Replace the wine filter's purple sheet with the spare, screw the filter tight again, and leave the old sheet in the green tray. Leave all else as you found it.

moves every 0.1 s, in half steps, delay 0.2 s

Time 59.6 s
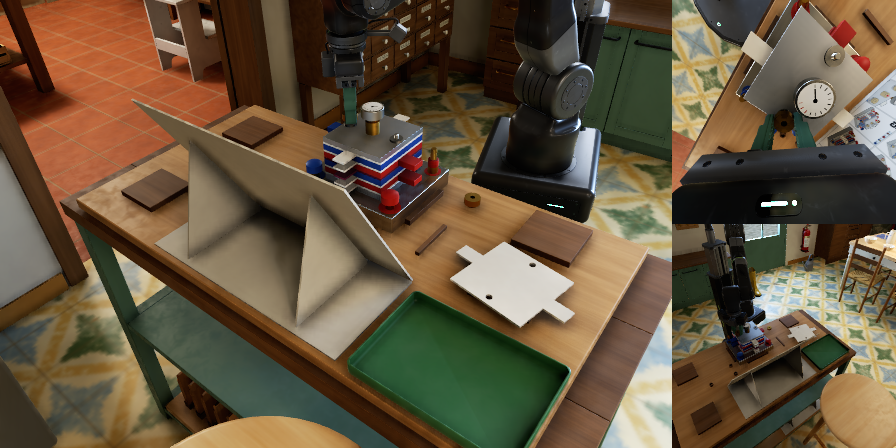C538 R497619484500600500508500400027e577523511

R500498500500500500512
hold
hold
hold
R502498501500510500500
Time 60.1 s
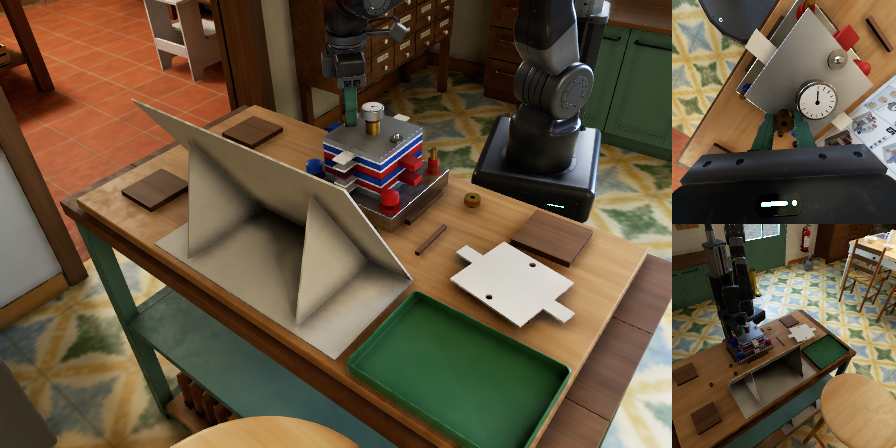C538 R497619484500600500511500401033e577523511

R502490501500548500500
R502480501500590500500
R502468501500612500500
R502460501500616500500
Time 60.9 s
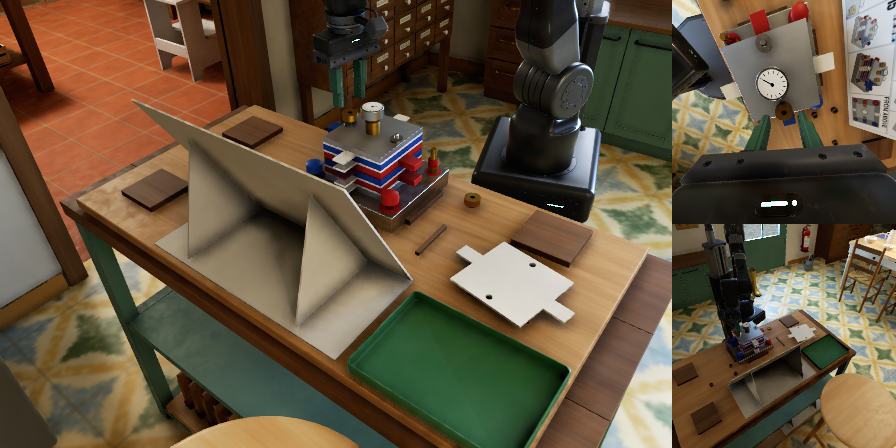C538 R497609484500600500416500445039e580522513

R502496501500616500500
R503498499500616500500
R503500499500616500500
R502498501500616500500
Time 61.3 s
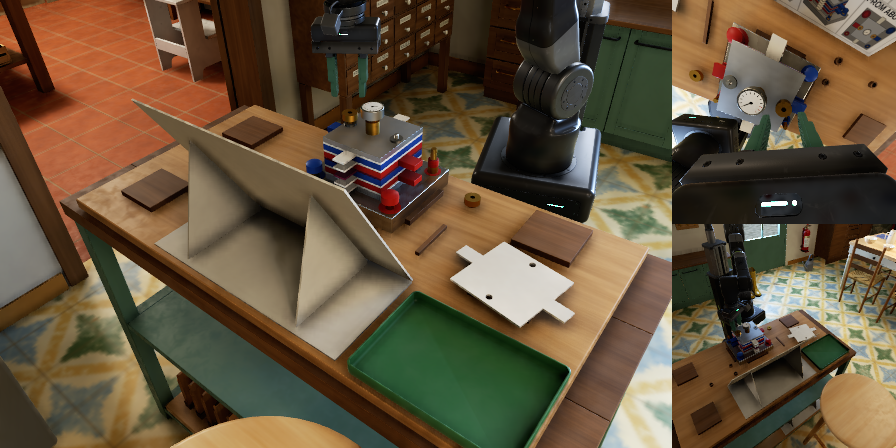C538 R497607484500600500404500527039e581522513

R502500501500616500500
R502500501500616500500
R502500501500614500500
R502504501500614500500
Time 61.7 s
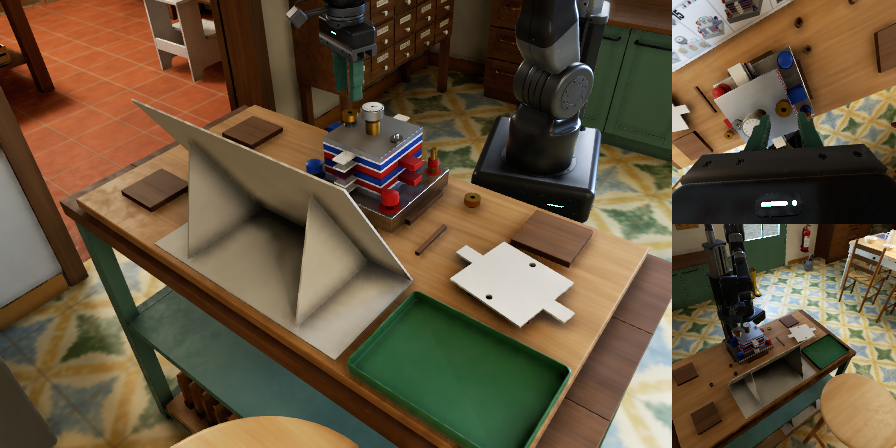C538 R497607484500600500458500591039e581522513

R502516501500616500500
R503530499500616500500
R501538498500616500500
R502540501499616502500
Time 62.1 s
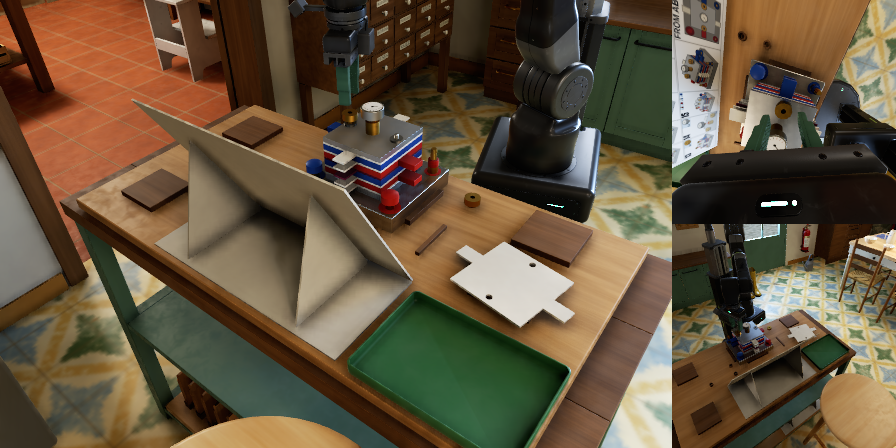C538 R497610484500600500541500591039e580522513

R502534501499616502500
R502524501500608500461
R502512501500568500500
R502502501499526502500
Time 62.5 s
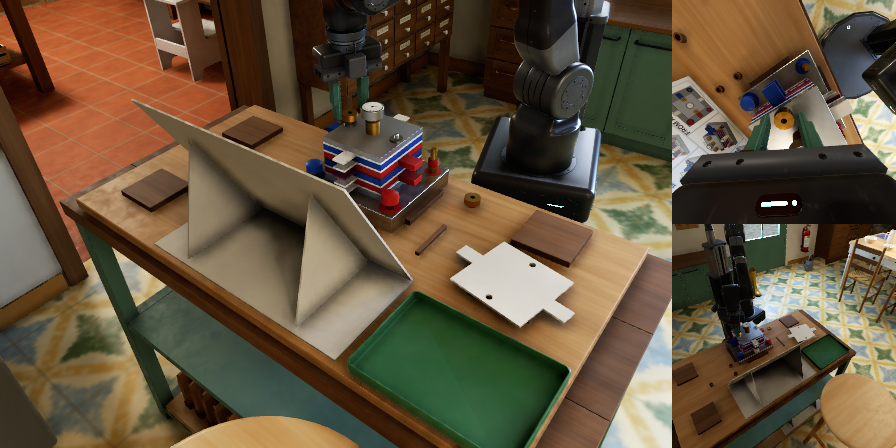C538 R497618484500600500595500530039e578523511

hold
hold
hold
R502498501500492500500
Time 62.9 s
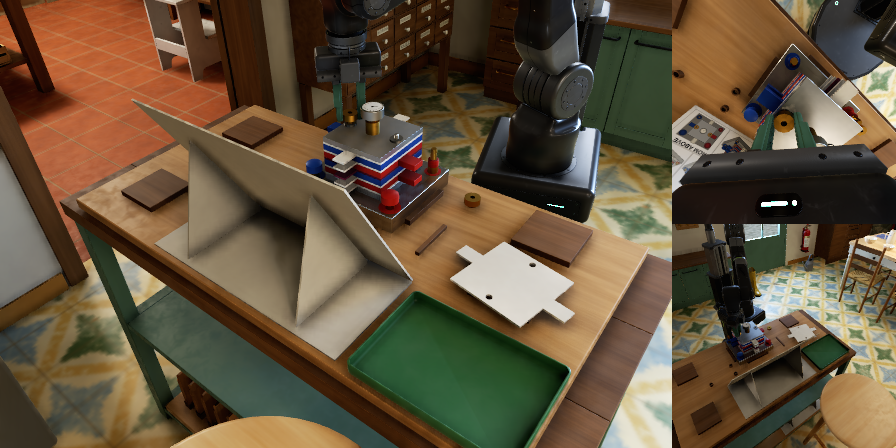C538 R497619484500600500600500509027e577523511

R502498501500452500500
R502498501500408500500
R502498501500388500500
R502498501500384500500
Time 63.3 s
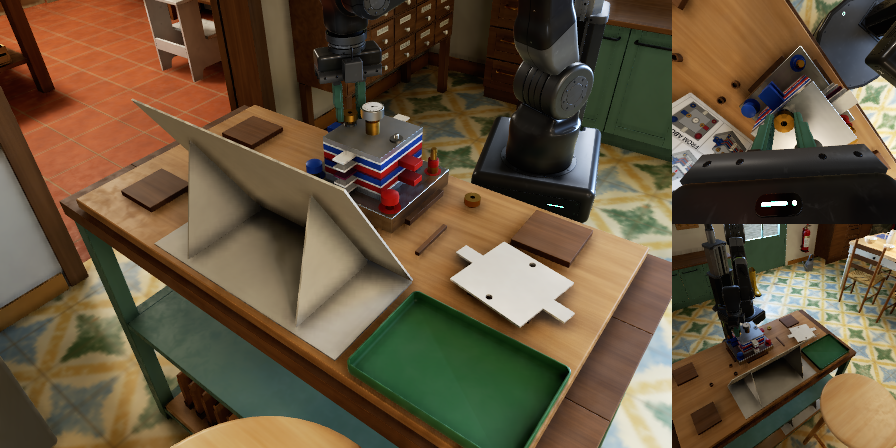C538 R497619484500600500595500533027e577523511

R502498501500384500500
R502498501500384500500
R502498501500384500500
R502498501500384500500
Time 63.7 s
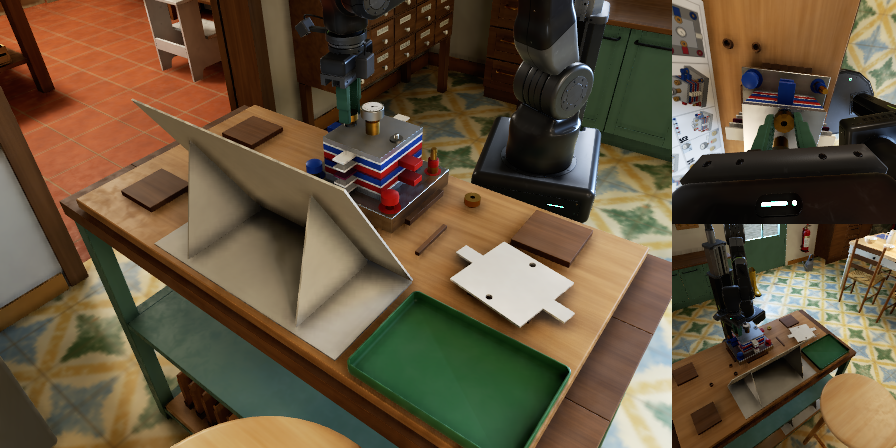C538 R497619484500600500537500593027e577523511

R502498501500384500500
R502498501500384500500
R502498501500384500500
R502498501500384500500
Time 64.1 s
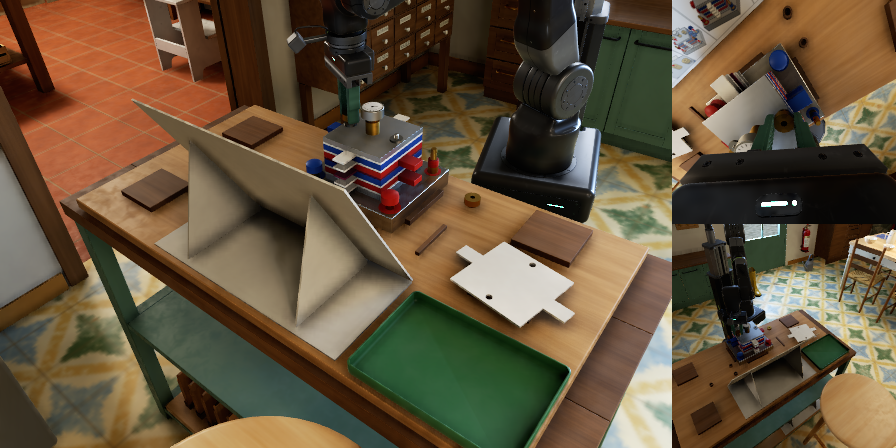C538 R497619484500600500454500589027e577523511

R502498501500384500500
R502498501500384500500
R502498501500384500500
R502498501500384500500
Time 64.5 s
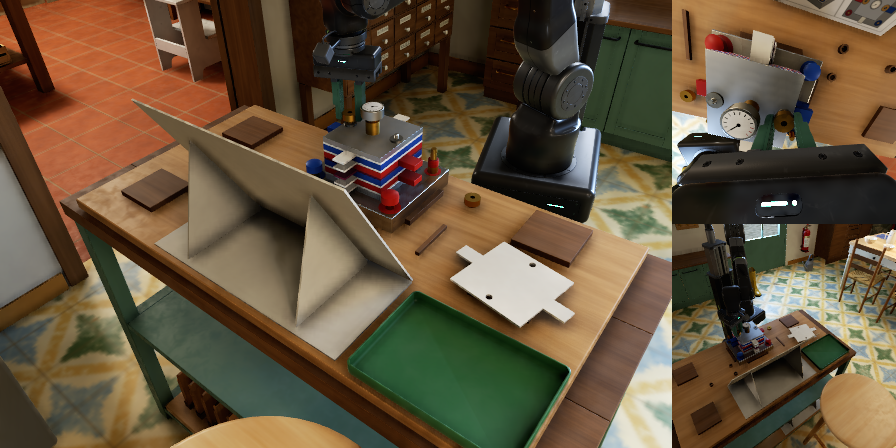C538 R497619483500600500403500524027e577523511

R501498503500386500500
R501498503500386500500
R501498503500384500500
R502498501500384500500
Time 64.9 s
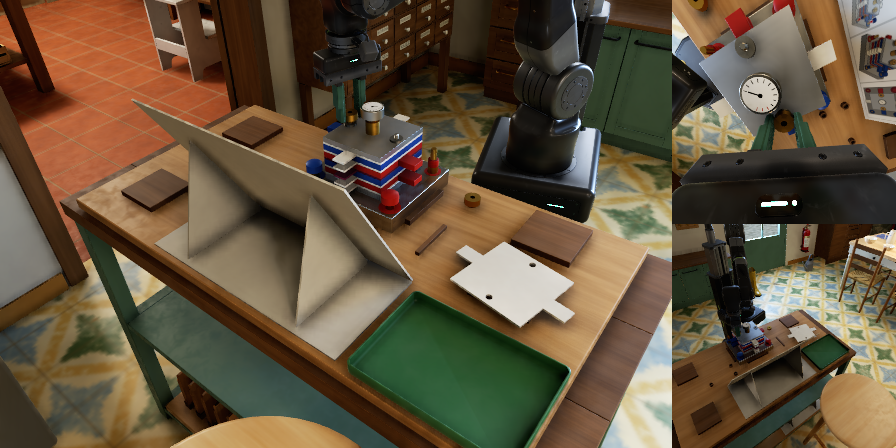C538 R497619483500600500418500443027e577523511

R502498501500384500500
R502498501500392500500
R502498501500432500500
R500498500500474500500
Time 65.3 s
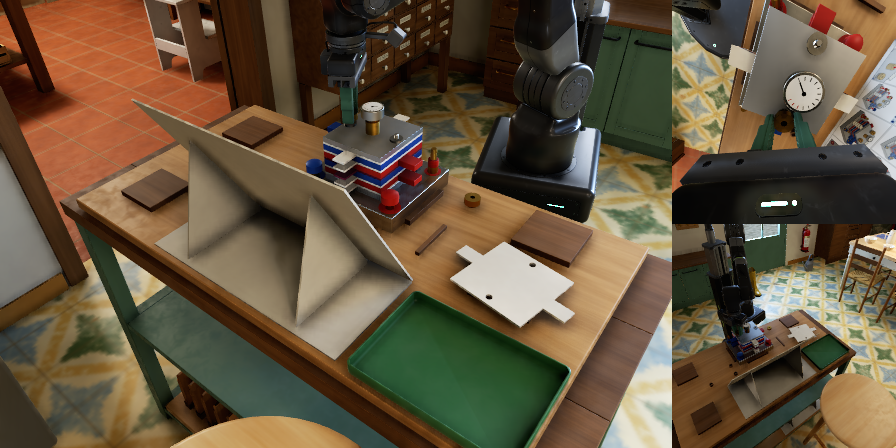C538 R497618484500600500489500401027e577523511

hold
hold
R500498500500500500512
hold
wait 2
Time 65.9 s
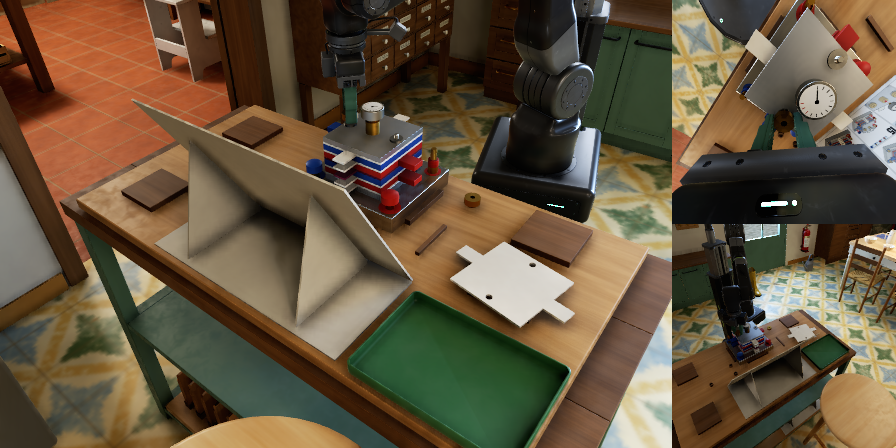C538 R497618484500600500510500401027e577523511

hold
hold
R504498502500508500500
R504490502500548500500
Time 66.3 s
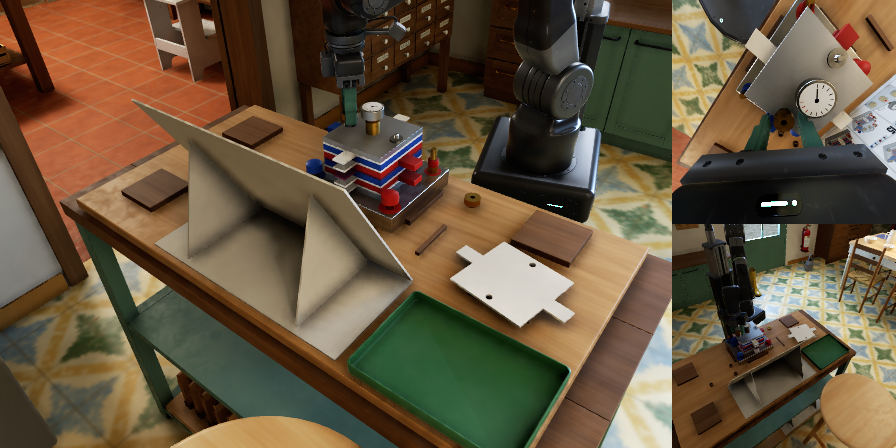C538 R497618484500600500510500401039e577523511

R502480501500592500500
R500468500500612500500
R503460499500614500500
R503458499500616500500
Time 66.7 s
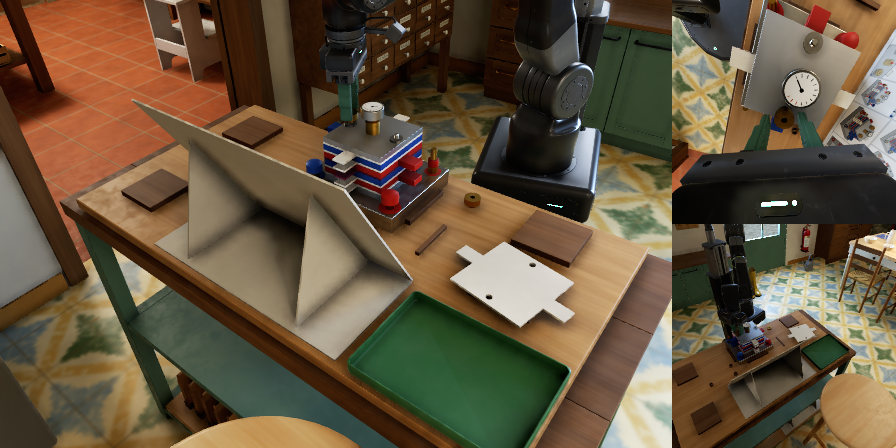C538 R497616484501600500466500406039e578522511

R502462501500616500500
R502476501500616500500
R502488501500616500500
R503496499500616500500
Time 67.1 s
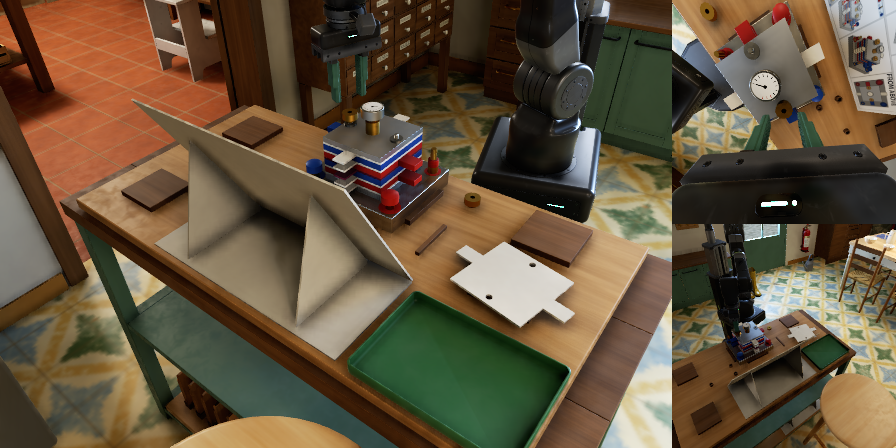C538 R497608484500600499407500464039e580522513

R502498501500616500500
R502500501500616500500
R502498501500616500500
R503498499500614500500
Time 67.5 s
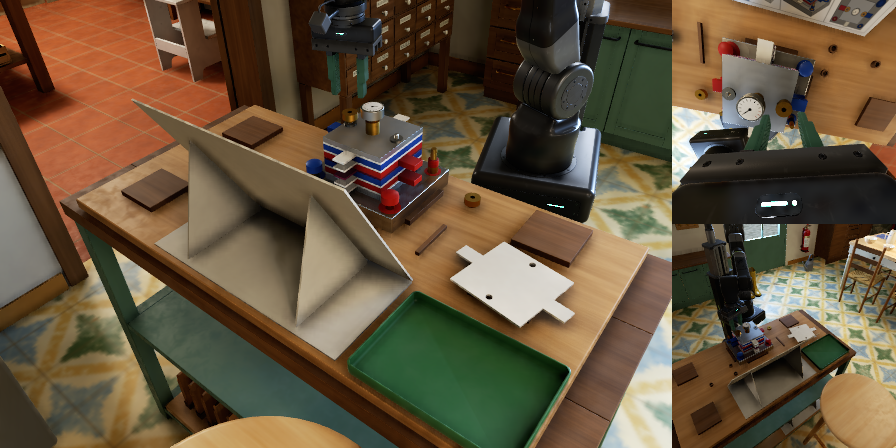C538 R497607484500600499412500547039e581522513

R503500499500614500500
R502502501500616500500
R502506501500616500500
R502516501500616500500
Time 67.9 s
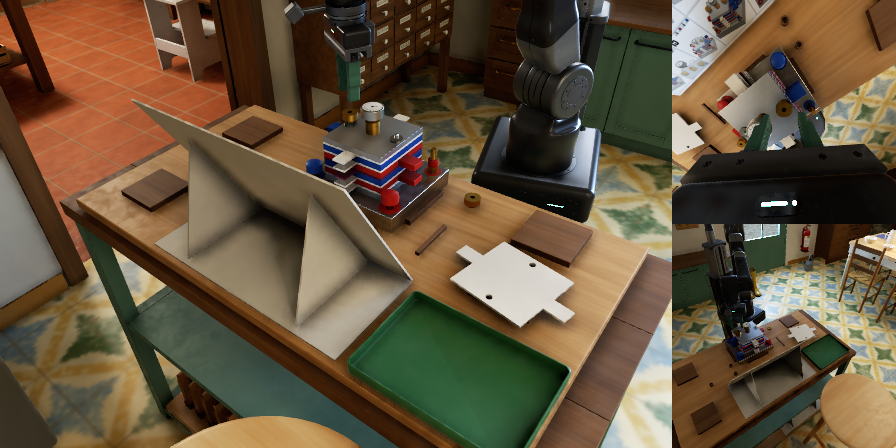C538 R497607484499600500477500597039e581522513

R502528501500616500500
R500538500500616500500
R502540501500616500500
R502534501499616502500
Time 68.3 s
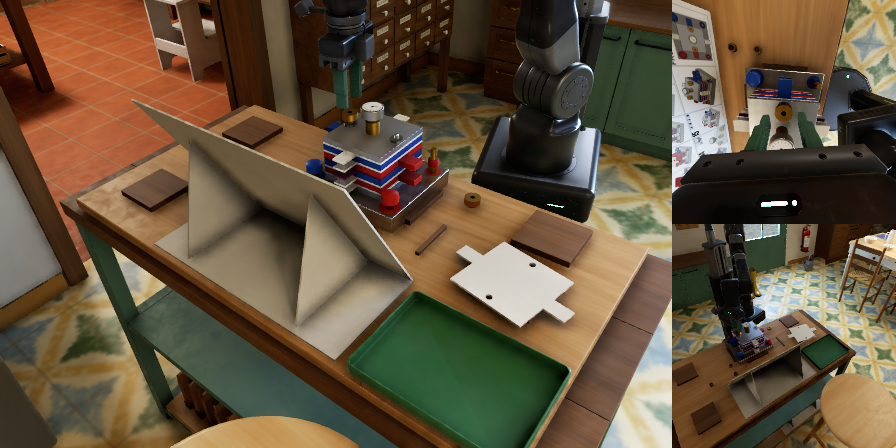C538 R497612484500600501559499581039e580522512

R502524501499608502461
R503512499500568500500
R503502499500526500500
hold
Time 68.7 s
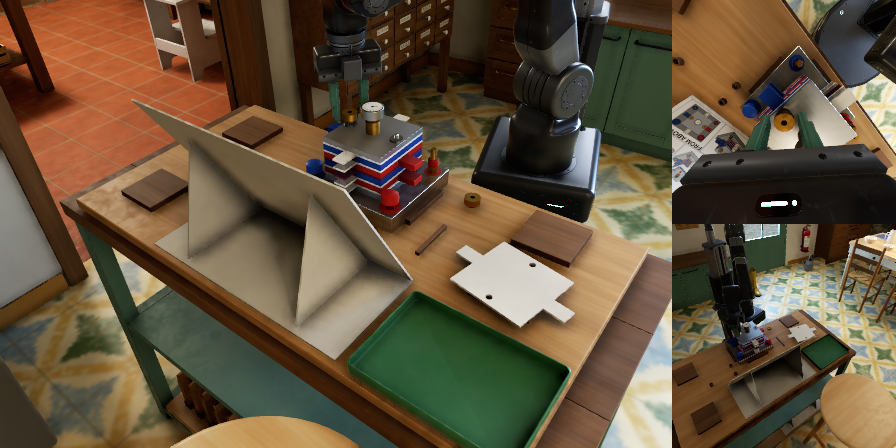C538 R497618484500600500599500514039e577523511

R502498501
hold
R502500501500492500500
R502500501500452500500
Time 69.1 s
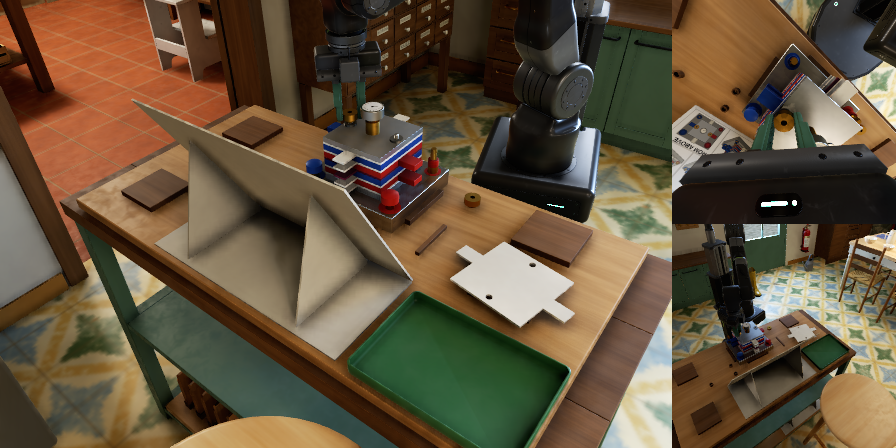C538 R497618484500600500600500509027e577523511

R502500501500408500500
R502500501500388500500
R502500501500384500500
R502500501500384500500
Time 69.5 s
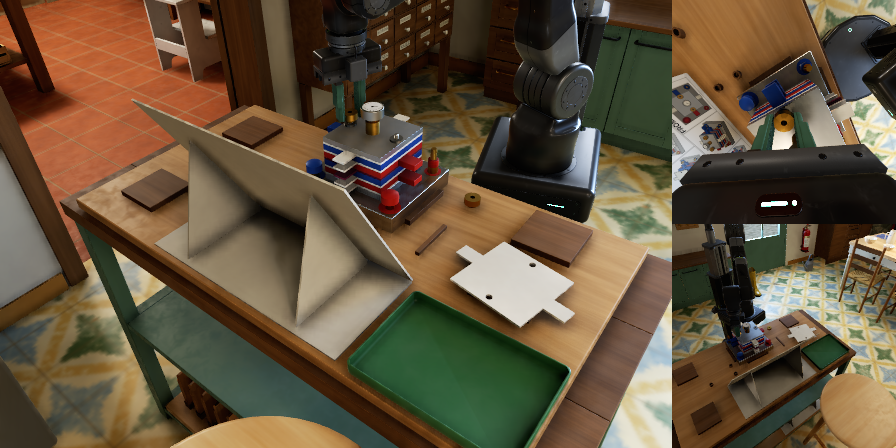C538 R497618484500600500586500552027e577523511

R502500501500384500500
R502500501500384500500
R502500501500384500500
R502500501500384500500
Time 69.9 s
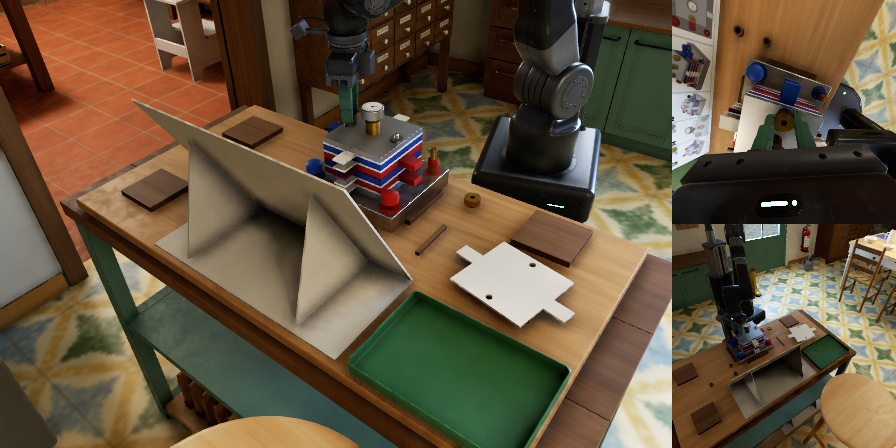C538 R497618484500600500517500599027e577523511

R502500501500384500500
R502500501500384500500
R502500501500384500500
R502500501500384500500
